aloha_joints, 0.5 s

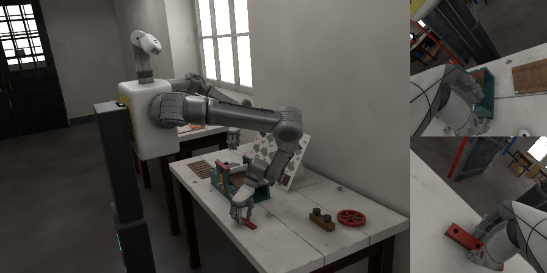R joints 71 40 -122 95 -72 59 43, 335 -205 16, 0 0 -100, -98 -21 0, 19, tips 15 32 134, 24 67 135, 6 67 135, -11 67 131. L joints 75 55 -105 69 -45 80 40, 556 278 163, 0 -2 -100, 88 48 -1, 38, tips 14 -23 134, 25 -78 135, 7 -78 135, -12 -78 131. Torso joints 853. Base. Camera -210 -1280 794, 34 89 -31, 92 -39 -11
[1.303, 0.957, -1.841, 1.203, -0.791, 1.392, 0.706, 0.37, 0.014, -0.023, 0.134, 0.025, -0.078, 0.135, 0.007, -0.078, 0.135, -0.012, -0.078, 0.131, 1.239, 0.702, -2.123, 1.661, -1.255, 1.024, 0.748, 0.18, 0.015, 0.032, 0.134, 0.024, 0.067, 0.135, 0.006, 0.067, 0.135, -0.011, 0.067, 0.131, 0.853, 0.000, 0.000, 0.000]

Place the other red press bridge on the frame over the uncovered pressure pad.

[1.304, 0.959, -1.841, 1.206, -0.791, 1.390, 0.707, 0.37, 0.014, -0.023, 0.134, 0.025, -0.078, 0.135, 0.007, -0.078, 0.135, -0.012, -0.078, 0.131, 1.265, 0.721, -2.118, 1.702, -1.251, 1.034, 0.768, 0.03, 0.018, 0.059, 0.124, 0.023, 0.053, 0.130, 0.006, 0.059, 0.132, -0.011, 0.064, 0.131, 0.853, 0.000, 0.000, 0.000]
